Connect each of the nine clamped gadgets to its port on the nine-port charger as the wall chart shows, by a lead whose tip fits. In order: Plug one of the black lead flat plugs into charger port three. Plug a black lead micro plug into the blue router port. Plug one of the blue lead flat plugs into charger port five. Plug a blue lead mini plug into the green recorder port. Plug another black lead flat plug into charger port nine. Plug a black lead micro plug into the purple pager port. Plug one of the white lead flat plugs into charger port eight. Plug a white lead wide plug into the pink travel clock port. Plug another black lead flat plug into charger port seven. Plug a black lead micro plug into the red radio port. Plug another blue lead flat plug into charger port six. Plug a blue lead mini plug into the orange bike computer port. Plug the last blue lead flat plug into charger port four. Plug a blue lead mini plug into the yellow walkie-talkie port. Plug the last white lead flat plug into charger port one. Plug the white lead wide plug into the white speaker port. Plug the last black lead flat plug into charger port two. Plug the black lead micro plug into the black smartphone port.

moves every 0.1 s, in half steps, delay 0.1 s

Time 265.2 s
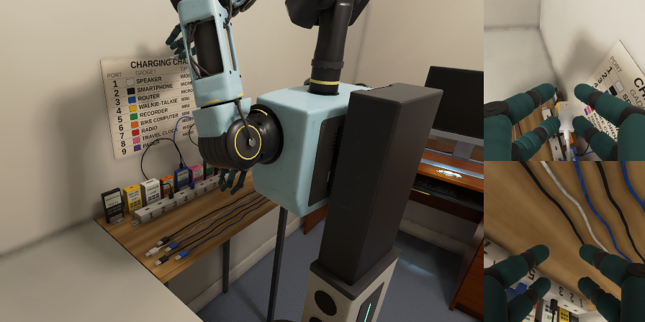C524 R494630471460591490524500403028t519478631i519522631m481521631r481478631e573555520 L460520457426562474452479585017t518517631i519483631m481488630r481516631e482490396

hold
hold
hold
hold
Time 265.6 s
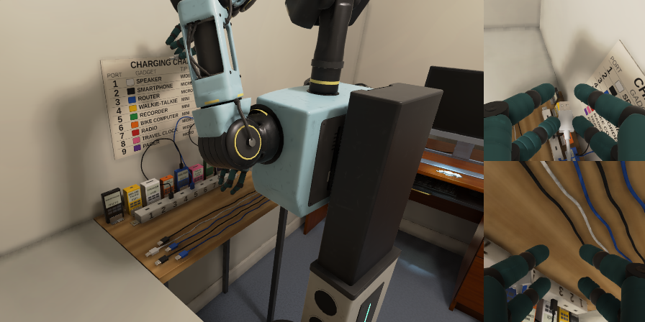C524 R494630471460591490524500403028t519478631i519522631m481521631r481478631e573555520 L460520457426562474452479585017t518517631i519483631m481488630r481516631e482490396

hold
hold
hold
hold
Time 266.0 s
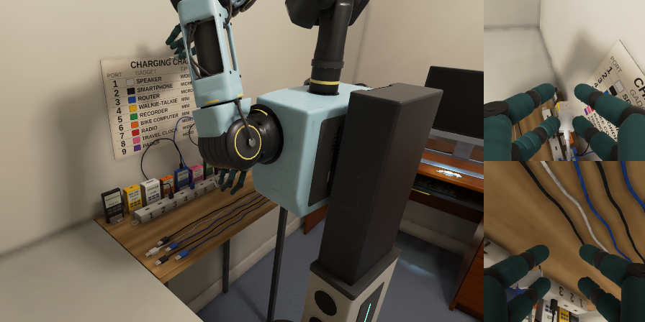C524 R494630471460591490524500403028t519478631i519522631m481521631r481478631e573555520 L460520457426562474452479585017t518517631i519483631m481488630r481516631e482490396

hold
hold
hold
hold
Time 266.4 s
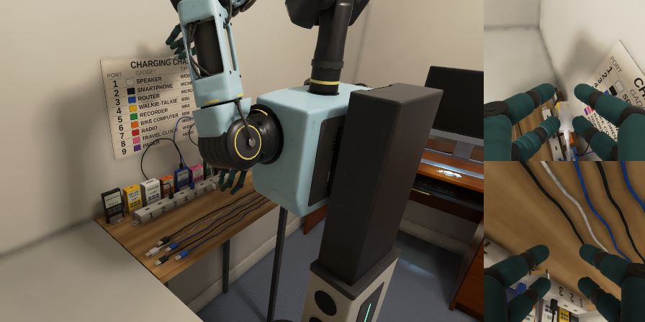C524 R494630471460591490524500403028t519478631i519522631m481521631r481478631e573555520 L460520457426562474452479585017t518517631i519483631m481488630r481516631e482490396

hold
hold
hold
hold
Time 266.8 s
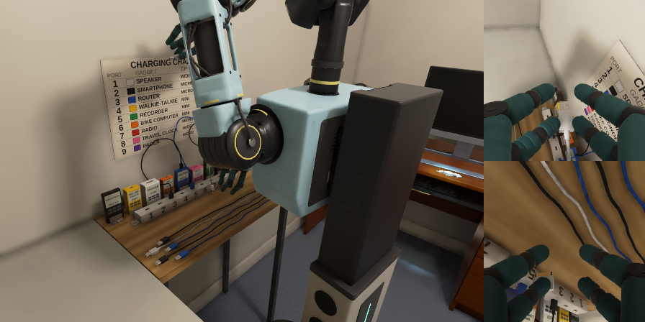C524 R494630471460591490524500403028t519478631i519522631m481521631r481478631e573555520 L460520457426562474452479585017t518517631i519483631m481488630r481516631e482490396

hold
hold
hold
hold
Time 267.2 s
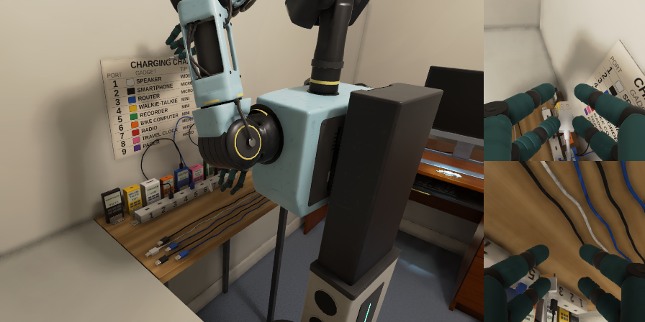C524 R494630471460591490524500403028t519478631i519522631m481521631r481478631e573555520 L460520457426562474452479585017t518517631i519483631m481488630r481516631e482490396

hold
hold
hold
hold
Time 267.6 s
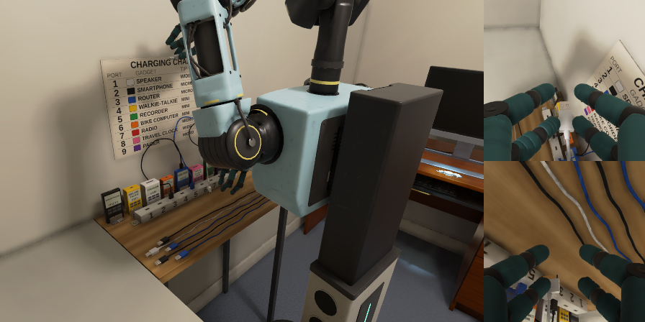C524 R494630471460591490524500403028t519478631i519522631m481521631r481478631e573555520 L460520457426562474452479585017t518517631i519483631m481488630r481516631e482490396

hold
hold
hold
hold
